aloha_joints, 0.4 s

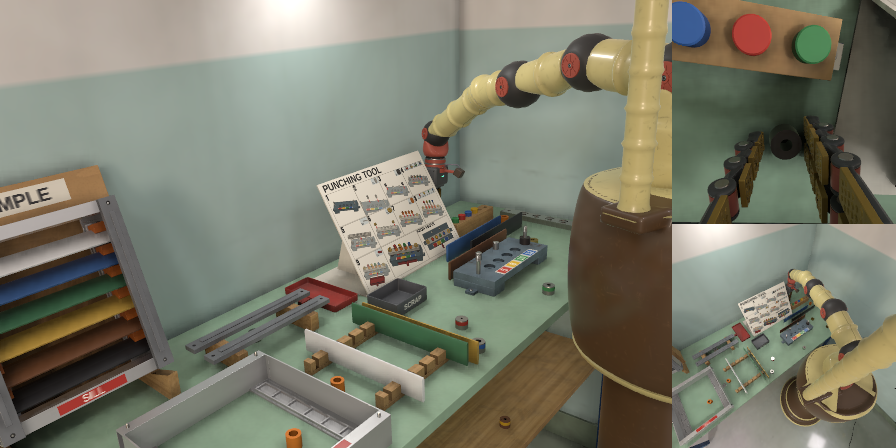R joints 4 87 7 26 7 65 -38, 838 -24 845, -7 11 -99, -51 85 13, 37. Torso joints 413. Base. Camera -640 997 1483, 86 -40 -33, -44 -89 -7
[0.067, 1.525, 0.119, 0.448, 0.117, 1.126, -0.661, 0.28, 0.413, 0.000, 0.000, 0.000]

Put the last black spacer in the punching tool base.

[0.066, 1.532, 0.113, 0.442, 0.116, 1.132, -0.660, 0.00, 0.413, 0.000, 0.000, 0.000]
